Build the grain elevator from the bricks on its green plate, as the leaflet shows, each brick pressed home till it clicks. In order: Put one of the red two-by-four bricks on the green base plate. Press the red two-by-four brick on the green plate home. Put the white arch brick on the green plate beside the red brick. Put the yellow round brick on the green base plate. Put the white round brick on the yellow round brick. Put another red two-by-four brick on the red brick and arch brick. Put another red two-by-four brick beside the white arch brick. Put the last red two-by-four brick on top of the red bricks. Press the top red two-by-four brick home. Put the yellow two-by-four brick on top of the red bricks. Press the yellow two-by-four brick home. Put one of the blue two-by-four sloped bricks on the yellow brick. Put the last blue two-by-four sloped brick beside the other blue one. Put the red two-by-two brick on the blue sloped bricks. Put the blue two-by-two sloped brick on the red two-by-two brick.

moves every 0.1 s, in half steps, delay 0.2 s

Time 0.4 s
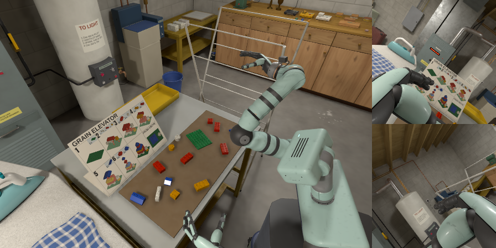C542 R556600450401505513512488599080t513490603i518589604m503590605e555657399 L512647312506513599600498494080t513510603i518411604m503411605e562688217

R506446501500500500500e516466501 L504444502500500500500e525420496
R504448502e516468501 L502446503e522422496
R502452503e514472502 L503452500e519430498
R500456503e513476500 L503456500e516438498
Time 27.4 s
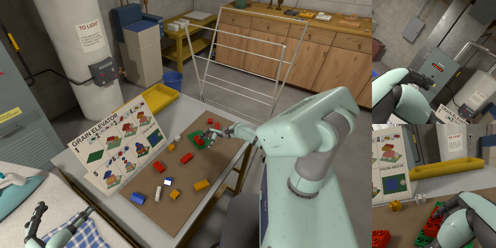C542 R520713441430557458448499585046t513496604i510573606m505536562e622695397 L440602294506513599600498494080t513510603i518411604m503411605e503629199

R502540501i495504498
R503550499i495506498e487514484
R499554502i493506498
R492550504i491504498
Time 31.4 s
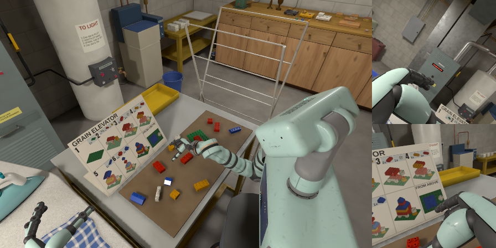C542 R480691403422561487484500599054t512494604i512585605m505536562e579710391 L440602294506513599600497494080t513510603i518411604m503411605e504629199

R493532409499516497500e476504443
R501538412498516499500e491506431
R506544420498514499500e500504435
R507546440499512497500e504500450
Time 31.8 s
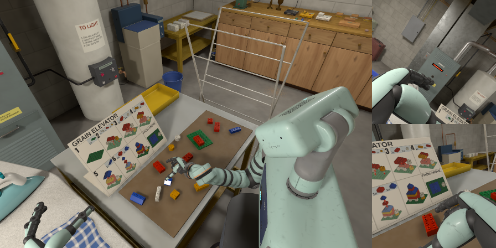C542 R476698383421562498497499600054t512494604i512585605m505536562e571711383 L440602294506513599600497494080t513510603i518411604m503411605e504629199

R505544460499510497500e505498467
R504532479498506499500
R502520494
R500510500498500499500
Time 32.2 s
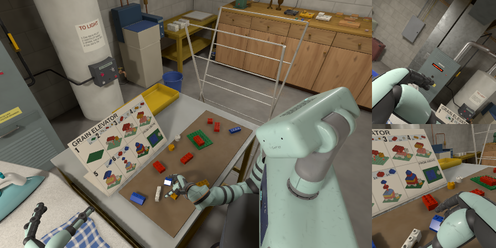C542 R477708370422563506507499600054t512494604i512585605m505536562e572711372 L440602293506513599600497494080t513510603i518411604m503411605e504629199

hold
hold
hold
hold
R503496502
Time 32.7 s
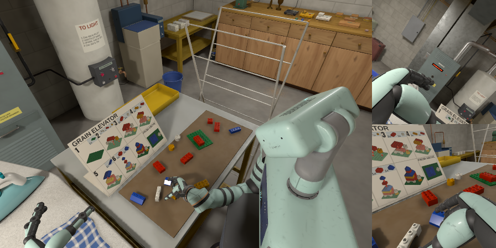C542 R477710370423563506507500600054t512494604i512585605m505536562e573711371 L440602294506513599600497494080t513510603i518411604m503411605e504629199

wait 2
R497502501
R493506500
R484514499
R475520498
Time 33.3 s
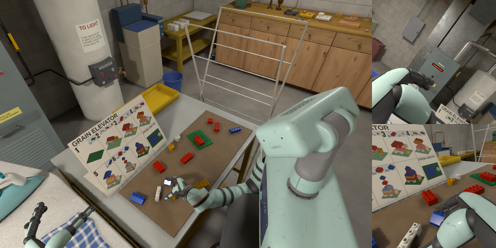C542 R476711370423563506507500600054t512494604i512585605m505536562e572711371 L440602294506513599600497494080t513510603i518411604m503411605e504629199

R472522498
R474520499500502500500
R478518500
R483514501t500503500i500496500
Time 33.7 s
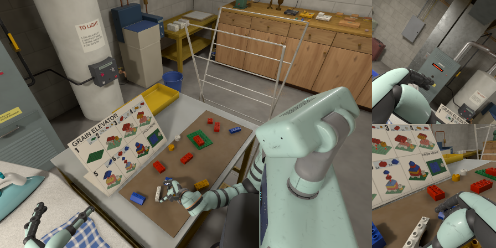C542 R470716369423563506507500600054t512494604i512585605m505536562e569710371 L440602294506513599600497494080t513510603i518411604m503411605e504629199

R489508502t500505500i500494500e486498510
R496504502t500505500i500494500
R499500502t500504500i500494500
Rt500504500i500494500
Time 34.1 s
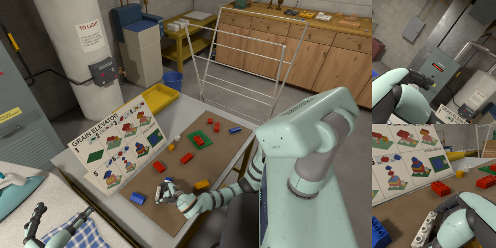C542 R467719369423563507508499600048t513497605i512580605m505536562e565710371 L440602294506513599600497494080t513510603i518411604m503411605e504629199

Rt500504500i500494500
Rt500504500i500494500
Rt500502500i500497500
Rt501507501i501492501m500500499
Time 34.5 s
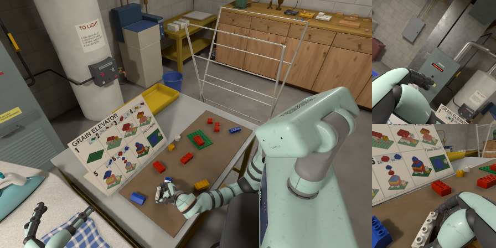C542 R466719369423563507508499600042t513501605i512575605m505536562e564710372 L440602294506513599600497494080t513510603i518411604m503411605e504629199

R502494501t500513501i501487500m500500497
R503484502t500515501i501486500
R506470506500498500500t500515500i501486499m500500497e494500508
R518454524500494500500m500500497e506502531
R531444547500488500500t501514500e524506547
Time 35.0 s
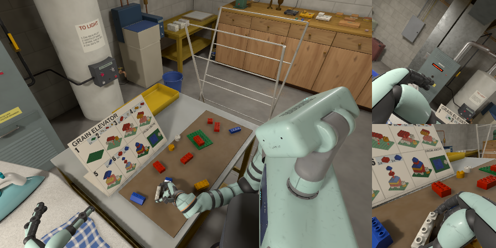C542 R466718369423563506508499600040t513502605i513573605m505536560e564710371 L440602294506513599600497494080t513510603i518411604m503411605e504629199

R547452570500484500500m500500497e546504564
R557468584502484501500e564500581
R561478589501484503500e573490592
R562486592500484500500m500500498e582478598
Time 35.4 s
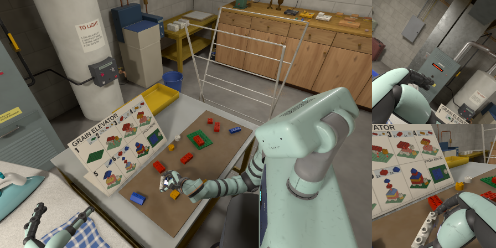C542 R473708379423564500499500600040t513502605i513573605m505537557e570711382 L440602293506513599600497494080t513510603i518411604m503411605e504629199

R562490592500484500500e587462601
R560492590500484500500e592446604
R562494592500482500500m500501499e597426603
R563496590502484501500e600406595
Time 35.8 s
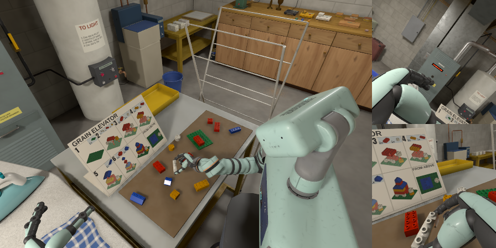C542 R486705398423563489486500599040t513502605i513573605m505537554e588705403 L440602294506513599600497494080t513510603i518411604m503411605e504629199

R563498590502484501500
R560500590500484500500
R560502590500484500500
R559504588502484501500e563384532
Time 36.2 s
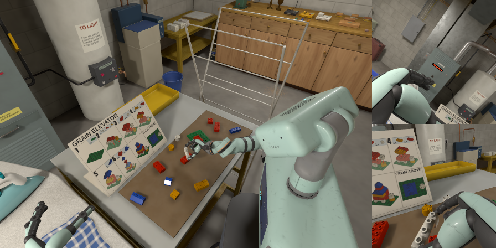C542 R500705418425563479473499596040t513502605i513573605m505537553e610685425 L440602294506513599600498494080t513510603i518411604m503411605e504629199

R559506588502482501500e546396521
R559508588500482500500
R558512587500484500500
R554516582500484500500
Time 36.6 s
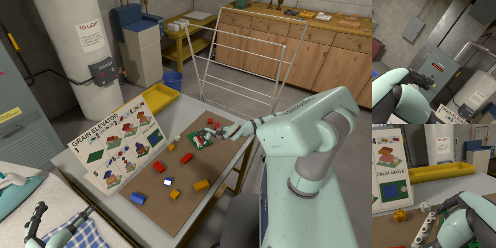C542 R513706438429563469460499592040t513502605i513573605m505537553e625659432 L440602294506513599600498494080t513510603i518411604m503411605e503629199

R543522565499486502500
R531524547499490502500
R517522528
R505516511500498500500
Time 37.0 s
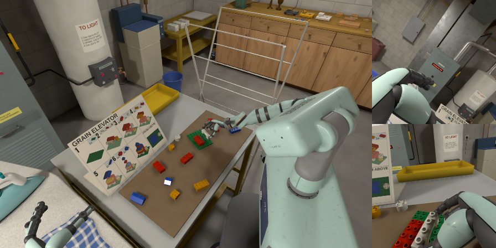C542 R525710456433563460449499586040t513502605i513573605m505537553e627648434 L440602294506513599600497494080t513510603i518411604m503411605e503629199

R502508501
hold
R502496497
hold
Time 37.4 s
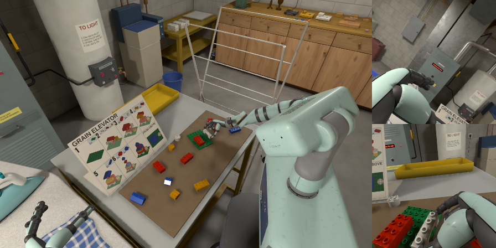C542 R527715460434563458446500584040t513502605i513573605m505537553e625649435 L440602294506513599600497494080t513510603i518411604m503411605e503629199

hold
hold
R499496497
hold
hold
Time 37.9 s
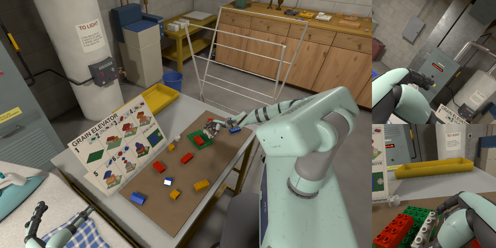C542 R527715460434563459447500584040t513502605i513573605m505537553e626649435 L440602294506513599600497494080t513510603i518411604m503411605e503629199

hold
R493500488
R484502480
R486502481
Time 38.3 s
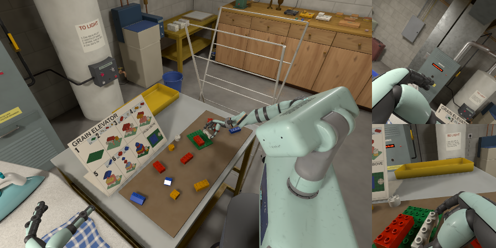C542 R526715459434563459446500584040t513502605i513573605m505537553e626649435 L440602294506513599600497494080t513510603i518411604m503411605e503629199

R490502486
R496502492
R501502496
R501502498
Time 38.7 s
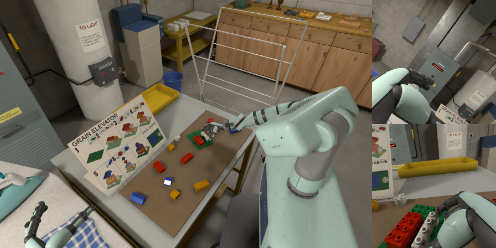C542 R523716456434563459446500584040t513502605i513573605m505537553e625652435 L440602294506513599600497494080t513510603i518411604m503411605e503629199

R501502498
R501502498
R501502498
R503504499
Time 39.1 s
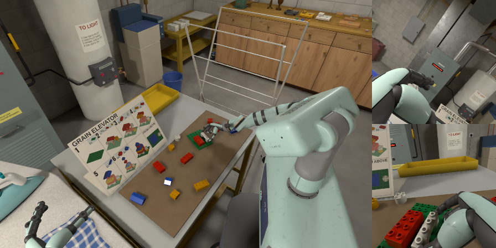C542 R523717455434563459446500584040t513502605i513573605m505537553e624653435 L440602294506513599600497494080t513510603i518411604m503411605e503629199

R503504499
hold
hold
R501504498t499518500i501483499
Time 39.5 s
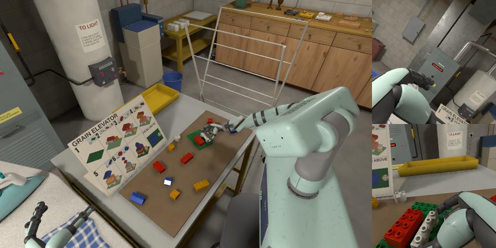C542 R523718455434563459446500584040t514502605i513573605m505537553e624654434 L440602294506513599600497494080t513510603i518411604m503411605e503629199

R501508498t500529497i502472496
R503510499t500534495i502467493
R503514499t499535495i502467493
R503514499m500500499
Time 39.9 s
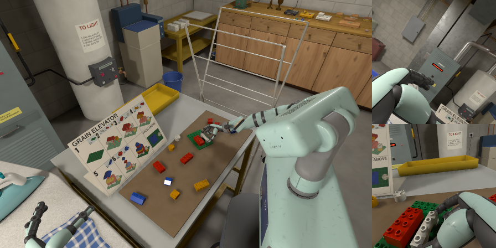C542 R523719455434563459446500584040t515502605i514573605m505537553e624655434 L440602294506513599600497494080t513510603i518411604m503411605e503629199

R502514501t499526497i501474496
R500512500t499508500i500491500m500501500
R498510499t499499500i499500500m500500501
R498506499t498498500i498501500
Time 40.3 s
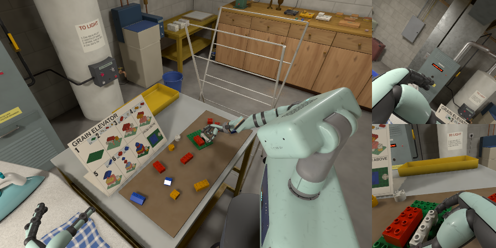C542 R523719455434562459446499584039t517503605i515573606m505538553e624656434 L441602293506513599600498494080t513510603i518411604m503411605e503629199

R498500499t498498500i499502500
R499494497t498498500i499503500
R501488498t498496500i498507500m500500501
R501488498t497495500i498508500m500499504
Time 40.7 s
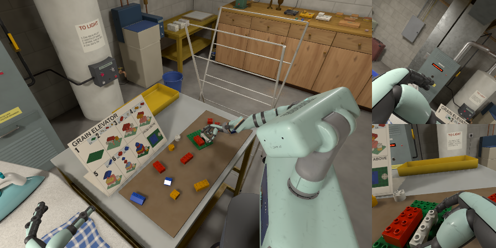C542 R523719455434563459447499584043t517500605i515575606m505538554e624655434 L440602294506513599600497494080t513510603i518411604m503411605e503629199

Rt497498500i498505500m500500505
Rm500500505
Ri499499500m500500505
R500496500
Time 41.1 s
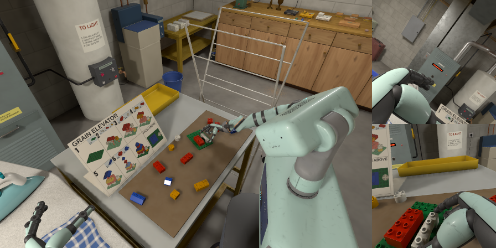C542 R523718455434563459446500584051t514496605i513583606m505537558e624654434 L440602294506513599600498494080t513510603i518411604m503411605e503629199

R500488500
R501476498m500500501
R492460494500502500500m500500501
R475450491t500502500i500498500
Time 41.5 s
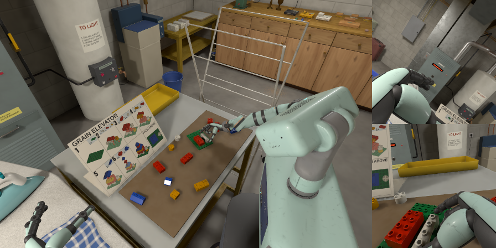C542 R523716455434563459446500584050t513497605i513582606m505537562e624653435 L440602294506513599600497494080t513510603i518411604m503411605e503629199

R450462481500504500500t500507500i500493500
R427478476500506500500t500511500i500489500
R421488474499508502500t500510500i500490500e446528524
R421494474499508502500t500503500i500497500
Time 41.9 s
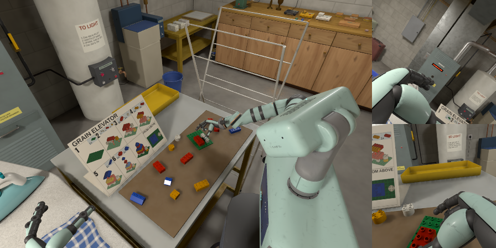C542 R514708452433563460449500586044t513501605i513577606m505537562e622649438 L440602294506513599600498494080t513510603i518411604m503411605e503629199

R422498472500508500500t500513499i501487499m500500498
R427500473501506498500t500501500i500499500m499500500
R440504479500506500500t500501500m500500501
R455506482m500500501
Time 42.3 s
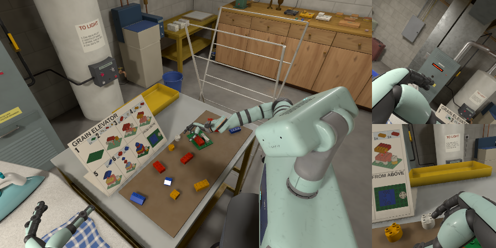C542 R496708447431563464454500589028t513511605i513566606m505537562e609657442 L440602294506514599600497494080t513510603i518411604m503411605e503629199

R470504487500502500500
R484504492500502500500
hold
R501498498
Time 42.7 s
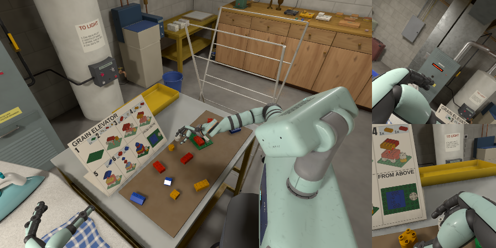C542 R487710443430563466456500590031t513509605i513569606m505537562e599664443 L440602294506513599600497494080t513510603i518411604m503411605e504629199

hold
hold
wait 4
R498504496
R491512492
